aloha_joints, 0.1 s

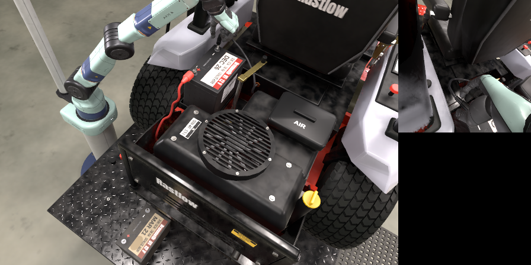R joints -15 37 33 11 -11 107 -2, 527 266 1325, -24 5 -97, 78 61 -16, 24, tips 15 27 125, 23 67 125, 6 67 126, -10 39 67, -21 39 60. Camera 859 -480 1929, -23 50 -83, 84 54 9
[-0.268, 0.651, 0.580, 0.200, -0.191, 1.860, -0.029, 0.25, 0.015, 0.027, 0.125, 0.023, 0.067, 0.125, 0.006, 0.067, 0.126, -0.010, 0.039, 0.067, -0.021, 0.039, 0.060]

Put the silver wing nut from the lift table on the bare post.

[-0.225, 0.583, 0.580, 0.241, -0.192, 1.805, -0.107, 0.25, 0.015, 0.028, 0.124, 0.023, 0.066, 0.125, 0.007, 0.067, 0.126, -0.010, 0.039, 0.067, -0.021, 0.039, 0.059]
